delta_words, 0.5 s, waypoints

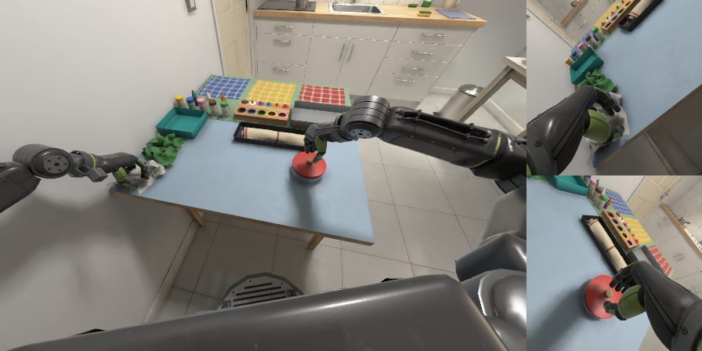R 156 399 392, 0 100 -1, -30 1 95, 28, tips 15 25 125, 21 69 125, 4 69 125, -13 68 122, -27 71 109. L -411 471 343, 0 100 0, -34 0 -94, 26, tips 15 -27 125, 24 -67 126, 6 -67 125, -10 -40 66, -21 -39 60. Base. Camera 517, 0 79 61, 100 0 0

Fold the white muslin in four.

R right 0 tipaway 0 close 1t500500500i500501500m500500500r500500500l500500500 L right 1 down 2 open 1t500500500i500501499m500500500r500500500l500500500
